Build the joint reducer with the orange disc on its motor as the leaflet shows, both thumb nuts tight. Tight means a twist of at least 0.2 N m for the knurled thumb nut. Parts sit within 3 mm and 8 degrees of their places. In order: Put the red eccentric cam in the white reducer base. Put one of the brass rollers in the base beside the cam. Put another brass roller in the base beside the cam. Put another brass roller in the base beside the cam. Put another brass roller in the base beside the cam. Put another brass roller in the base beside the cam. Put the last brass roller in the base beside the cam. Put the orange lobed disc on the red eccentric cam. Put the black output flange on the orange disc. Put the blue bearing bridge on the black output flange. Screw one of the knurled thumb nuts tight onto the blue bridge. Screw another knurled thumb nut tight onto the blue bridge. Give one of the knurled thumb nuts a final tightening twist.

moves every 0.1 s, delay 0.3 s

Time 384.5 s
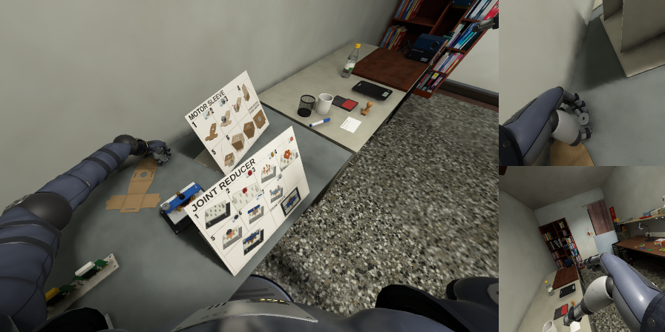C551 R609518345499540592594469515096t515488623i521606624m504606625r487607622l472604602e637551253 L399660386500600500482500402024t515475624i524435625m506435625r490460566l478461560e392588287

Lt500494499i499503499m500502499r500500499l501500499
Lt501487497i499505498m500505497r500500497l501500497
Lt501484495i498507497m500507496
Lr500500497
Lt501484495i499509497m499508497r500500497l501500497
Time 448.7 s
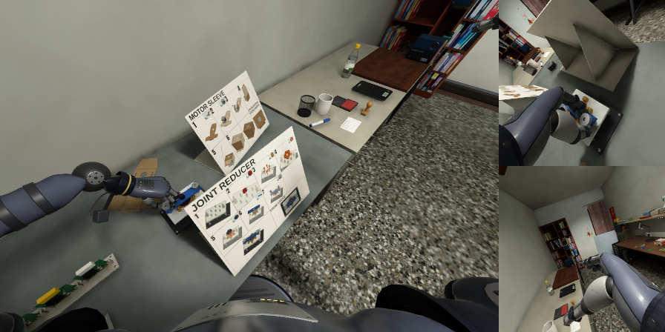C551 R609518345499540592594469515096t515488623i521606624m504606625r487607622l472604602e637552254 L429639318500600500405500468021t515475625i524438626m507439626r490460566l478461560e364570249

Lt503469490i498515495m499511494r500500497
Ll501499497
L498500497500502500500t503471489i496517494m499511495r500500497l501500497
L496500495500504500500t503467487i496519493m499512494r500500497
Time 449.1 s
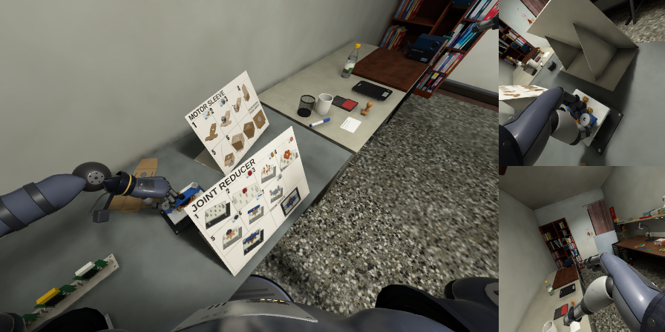C551 R609518345499540592594469515096t515488623i521606624m504606625r487607622l472604602e637552254 L429639318500600500405500468017t515473624i525439625m506442625r490460565l479461559e364570249

L494500493500507500500t504465485i496521491m499515492l500500498
L491501492499510500500t505465484i496524490m500516491r500500497l500500498
L489501492499511501500t505467485m501518491l500500498
R498498498 L489501492499511501500t504470486i493525489m502521489r500499497l500499498
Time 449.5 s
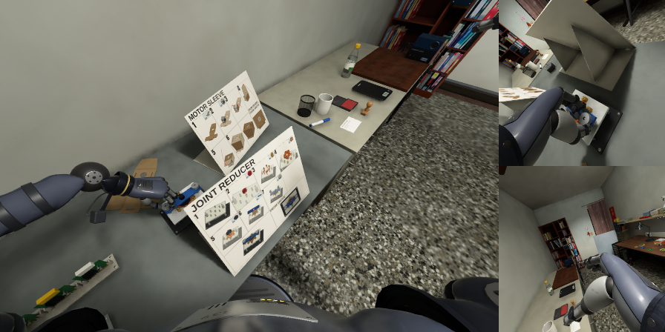C551 R609518345499540591594469515096t515488623i521606624m504606625r487607622l472604602e637552253 L428639317500600501404501472015t515470624i524437626m505441625r490460561l479460556e364569248

R497498498 L490501491499508501500t504470485i493524491m501520490r500499497l500499498
hold
L491501492
Lr500499499l500499499
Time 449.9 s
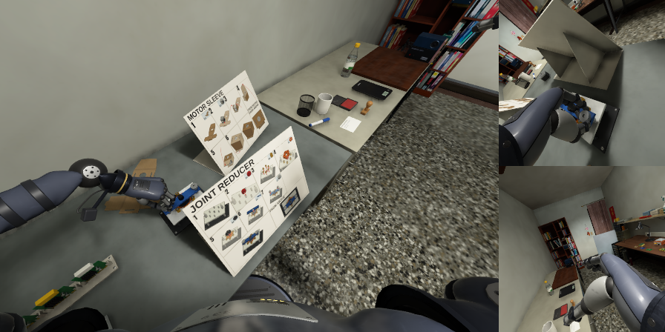C552 R609519345498541591594469515096t515488623i521606624m504606625r487607622l472604602e636552253 L426638316502600501401502486014t516465623i524433627m503438626r490459559l478460553e363570248

hold
L492502486498502502500
L493502483498503502500m499522489r500499499
L493502481
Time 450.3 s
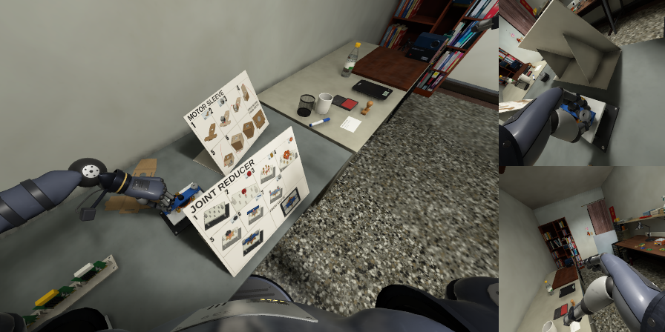C552 R609519345499541591594469515096t515488623i521606624m504606625r487607622l472604602e636553254 L426638316502600502401502487013t518463622i530433627m506436626r490459557l478459552e363570248

L494502480497504502500t502470486i490528490m499525489
L496502480497505502500
L497502480497506501500
hold
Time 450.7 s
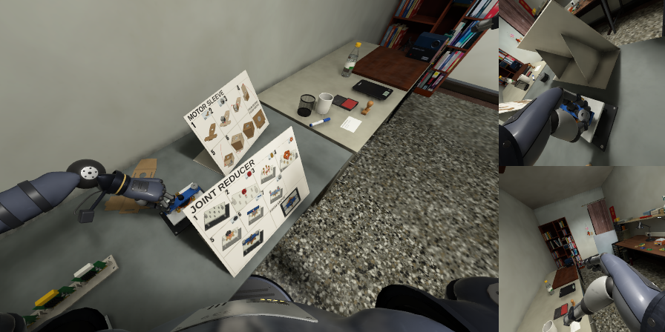C552 R609519345499541591594469515096t515488623i521606624m504606625r487607622l472604602e636553254 L426638315501600503401502488011t516460621i530435627m503433627r490458556l478458551e363569247

R499497494 Lt504474486i497513494m493533485
L497501502499501501500t506481489i497513494m495518491r499499500
R501502503 L501501503t506480489
Lt502509506i501496504m499504501r500502510l501503508
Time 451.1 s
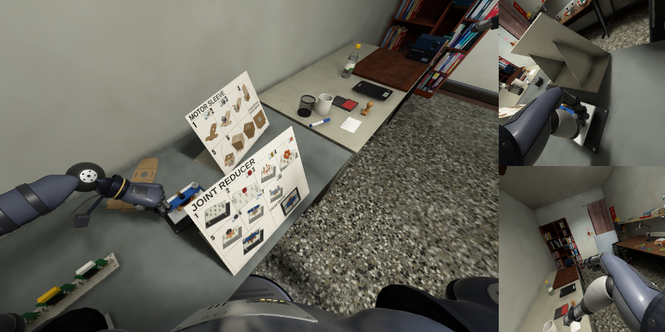C551 R609518345498540592594469515096t515488623i521606624m504606625r487607622l472604602e636553256 L426639312501600501400501493000t513452619i523450623m510445625r490458556l478458551e363569248

R500500500 L500500500t502507506 B500500500
Ll501502507
Lt503498500i499503499m499506497
Lt503484493i497509496m499511494r500500498l500499499
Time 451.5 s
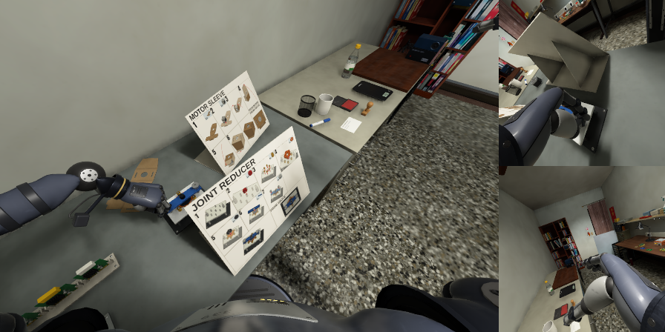C551 R609518345499540592594469515096t515488623i521606624m504606625r487607622l472604602e637550252 L426639311500600500400500494000t513454621i523452624m507446626r490459560l478460555e363569248

Lt504474488i496513494m499515492r500500497l501500497
L499500502t505470484i496515493m498517490r500500498l501500498
L498498501t505477488i497510495m500512492r500500499l501500499
L497495502t502499497i501496499m501499497r500500501l500500501
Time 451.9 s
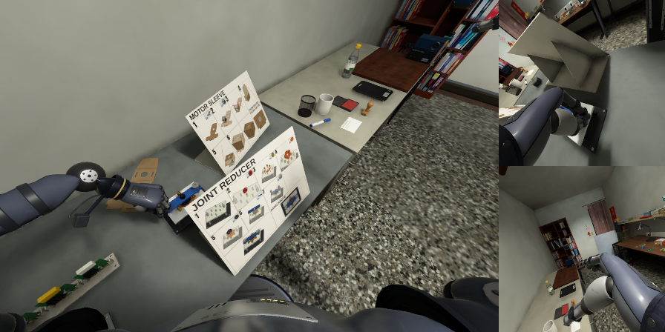C551 R609518345499540592594469515096t515488623i521606624m504606625r487607622l472604602e637551253 L426639310500600500400500494000t514456623i523451625m506448626r490459565l479461559e363569247

L499491500500499500500t501521501i503484501m500483500r500500502l500500502
L501487500500498500500t500527502i502480501m499478502
L503488503500495500500i502485501m500481502r500500502
L505491508500492500500i500489500l500500501
